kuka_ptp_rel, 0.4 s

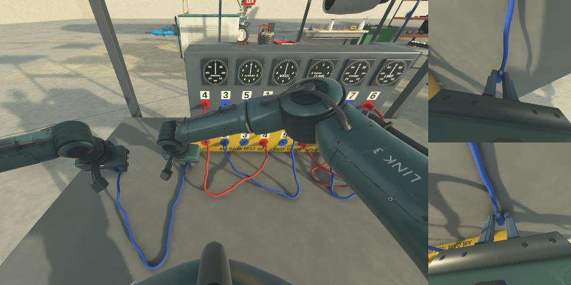R joints 98 -10 -118 71 81 -65 94, 525 97 15, 42 -5 -91, 12 99 0, 22. L joints 88 69 -96 122 62 -72 68, 461 301 55, 42 7 -90, -17 99 -1, 14. Torso joints 361. Base. Head 0 40. Camera 114 0 449, 77 0 -64, 0 -100 0

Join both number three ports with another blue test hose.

R: PTP_REL {A1 0.05, A2 0.04, A3 0.00, A4 0.19, A5 -0.04, A6 -0.02, A7 0.15}
R: GRIP(0.0)
L: GRIP(0.3)
